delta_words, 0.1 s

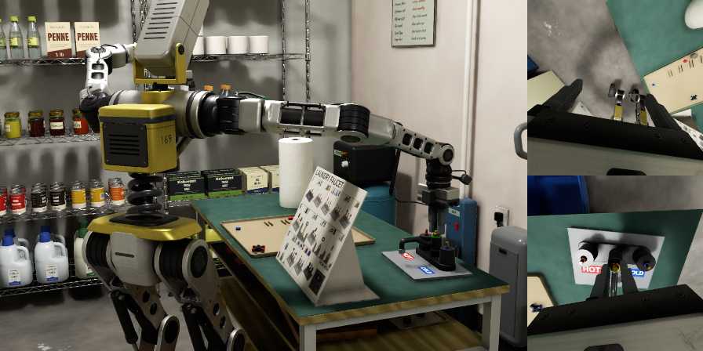R 465 479 1645, 0 100 0, 49 0 -87, 19. L -312 172 2227, 0 100 0, 91 0 -41, 110. Base. Camera 581, 0 19 98, 100 2 0

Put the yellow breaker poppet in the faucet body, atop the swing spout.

R right 0 tipaway 0 open 5 L right 0 B500500500
